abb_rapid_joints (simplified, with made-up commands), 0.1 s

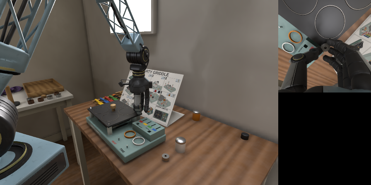R joints 36 25 20 118 -13 38 -17, 592 -187 117, 2 0 -100, 99 16 3, 16, tips 0 -18 174, 30 15 177, 0 21 178, -30 5 173. Torso joints 469. Base. Camera -104 -478 484, 87 36 -34, 38 -93 -3
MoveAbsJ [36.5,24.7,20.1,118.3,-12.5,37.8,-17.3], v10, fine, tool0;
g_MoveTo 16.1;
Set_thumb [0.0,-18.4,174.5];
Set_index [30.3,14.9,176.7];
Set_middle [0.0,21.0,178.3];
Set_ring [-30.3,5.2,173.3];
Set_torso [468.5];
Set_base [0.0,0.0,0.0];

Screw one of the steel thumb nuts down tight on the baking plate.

MoveAbsJ [31.1,23.7,14.2,118.7,-9.6,37.6,2.9], v300, fine, tool0;
g_MoveTo 1.2;
Set_thumb [0.0,1.6,165.3];
Set_index [30.3,4.7,172.8];
Set_middle [0.0,3.8,172.2];
Set_ring [-30.3,5.7,173.3];
Set_base [0.1,0.0,0.0];
